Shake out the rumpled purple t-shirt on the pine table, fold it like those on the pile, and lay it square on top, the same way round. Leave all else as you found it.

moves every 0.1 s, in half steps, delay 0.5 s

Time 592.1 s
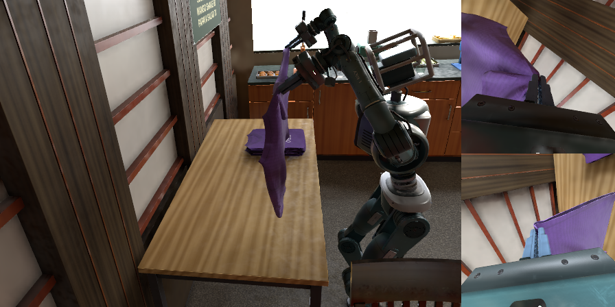C528 R557591675419557513557582492004e631617706 L534591526419557512442423475004e603613472

R548516494 L546516490498502499500
R548514494 L547514491498500499500
R549514495500500497500 L549514493497502498500
R549516495 L547516491e521510486
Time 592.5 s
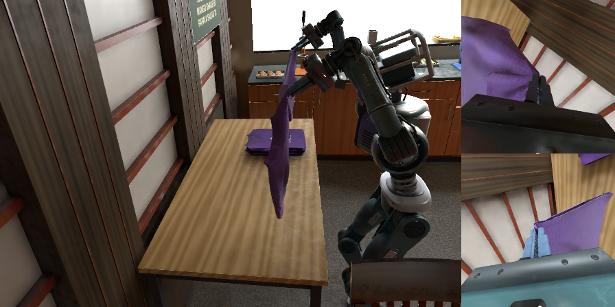C528 R566594674419557513556582492004e635619708 L543594524419558512441423476004e605615469

R548516494 L547516491498500499500
R549514493 L547514491497502500500
R548514494500502497500 L547514491
R548516494 L547516491498502499500
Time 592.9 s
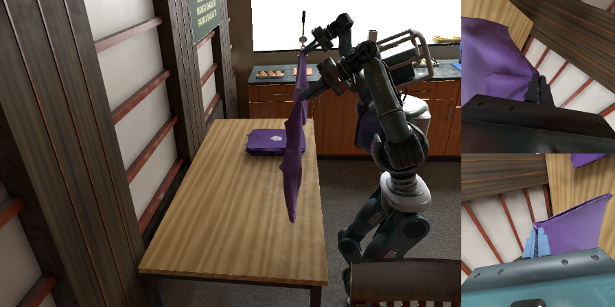C528 R577597673419558512557581492004e640621710 L553597522420558512441423478004e609619465

R548514494 L547516491497502498500
R548516494e526508505 L546514493
R547516496500500497500e529506505 L546516493498500499500
R537522496499500494500e525508504 L536522493498500496500
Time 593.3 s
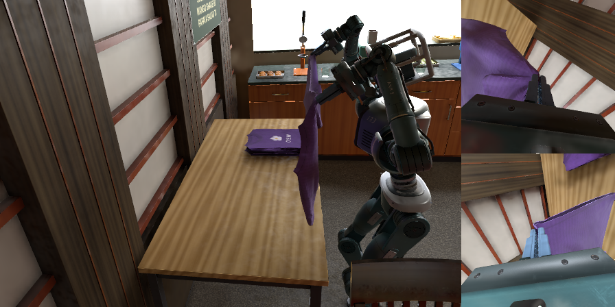C528 R588601671420559512558581491004e644623712 L564601521420559513440422481004e613622462

R527530495499500492500e521512506 L527530495499500492500
R521534499499500492500e521514506 L521534496499500492500
R521534499499500492500e519514505 L521532496499500492500
R522532497498500493500e518514504 L524532496499500492500
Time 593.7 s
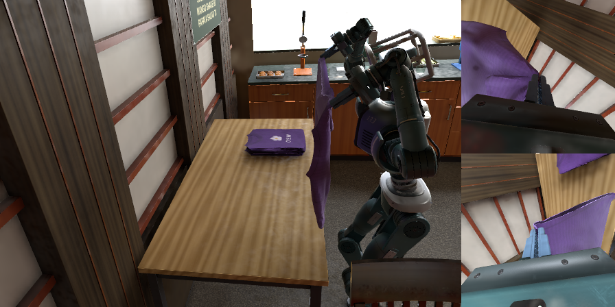C528 R598604670421560513559580491004e649625713 L574604519421559512439422483004e616625459

R521534496499500492500e518516506 L521534496499500492500
R511542499499500489500 L511542499499500489500
R503552500498500486500 L503552500497500485500
R499556502498500483500 L500558500497500485500
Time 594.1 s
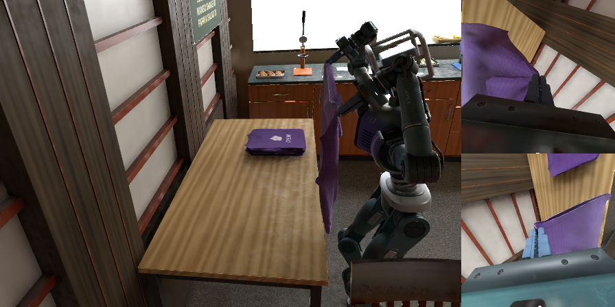C528 R604611669424564512563577490004e654627715 L581611518424563512435425484004e618628458

R499556502498500483500 L500556500498500483500
R503556500497500485500 L501554498498500483500
R502556501497500485500 L500556500497500485500
R499556502498500483500 L500556500497500485500
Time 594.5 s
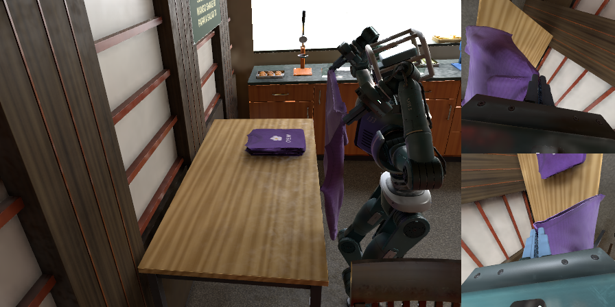C528 R608620668429570511569572489004e658631716 L584620518429569511430430485004e619632456

R500554500500500484500 L500554500498500483500
R500554500498500486500 L501554498498500483500
R500554500497500485500 L501556498497500485500
R502554501497500485500 L500554500498500486500
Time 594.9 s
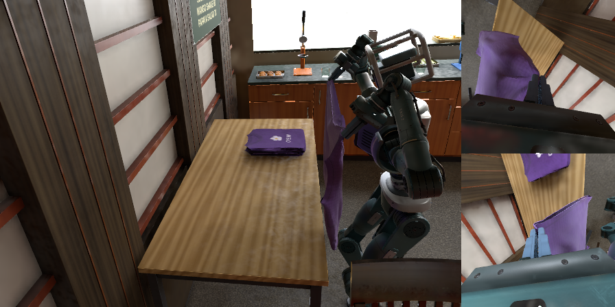C528 R608632668438578510577563488004e659637717 L584632517438578510422439486004e619637454

R502550501498500486500 L500550500498500486500
R500530500499500492500 L501530498
R500510500 L501508498500500497500
hold
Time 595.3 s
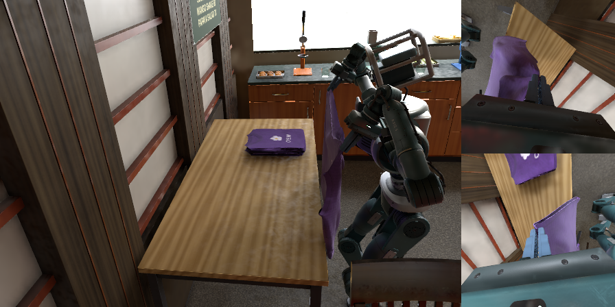C528 R608645668448585508584553487004e661642718 L584645517448585508415449487004e620643453

hold
L500500500
hold
hold
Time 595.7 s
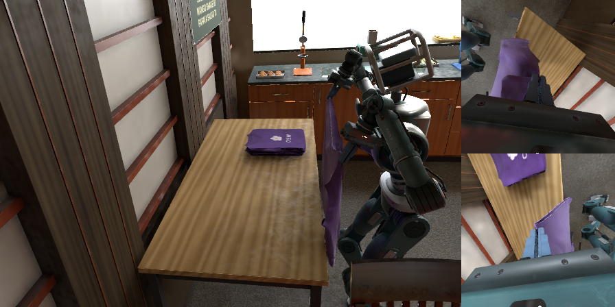C528 R608654668455589507588545486004e663647718 L584654517455589507411456488004e622647452

R499498502
hold
hold
R500500500
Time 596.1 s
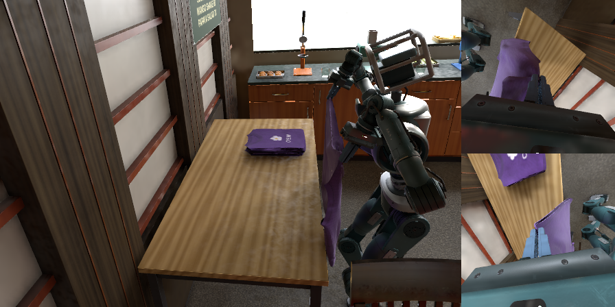C528 R608654668455589507588546486004e663647718 L584654517455589507411456488004e622647452

hold
hold
hold
hold
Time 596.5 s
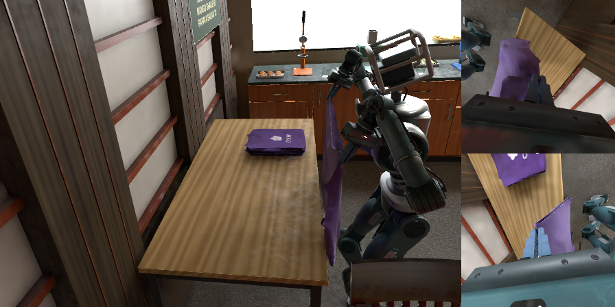C528 R608653668455589507588546486004e663647718 L584654517455589507411456488004e622647452

hold
R476510504501500496500 L475510503500498497500
R453520509501500493500 L451518507499498494500
R441524510499500492500 L441524510498500493500
R443522508499500494500 L444522510498500493500
R447520509499500494500 L445520508499500494500
R444522510499500494500e477482497 L443522508499500494500
R441522510499500494500e476484499 L443522508499500494500
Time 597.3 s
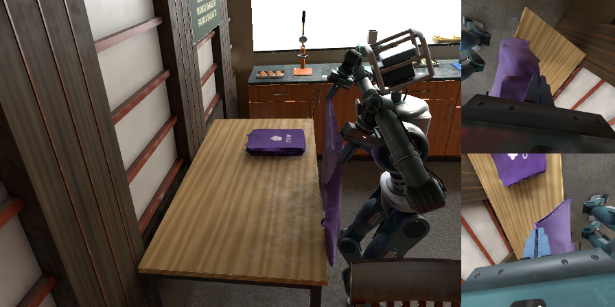C528 R606654669456589507588545486004e662646718 L582654518456589507411457487004e621647453

R444520510499500494500e470490499 L445522508499500494500
R447522509499500494500e467490497 L445522508499500494500
R444522510499500494500e468484495 L444522510498500493500
R444522510499502494500e467484494 L445522508498500493500
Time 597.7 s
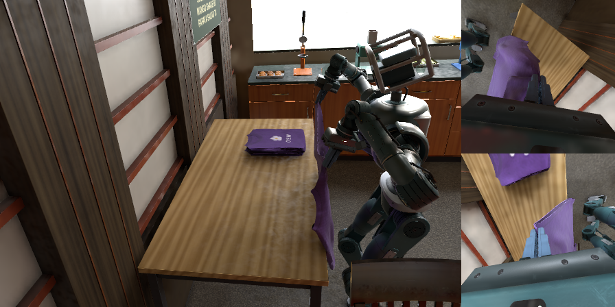C528 R593659671461592506591539486004e656644718 L570659520461592506408462488004e616644454

R447522509499500494500e464490494 L445522508498500496500e470484519
R448528508498500496500 L448528508500498497500e475486516
R451536507 L451536507
R453540509501500498500 L451540507498500499500
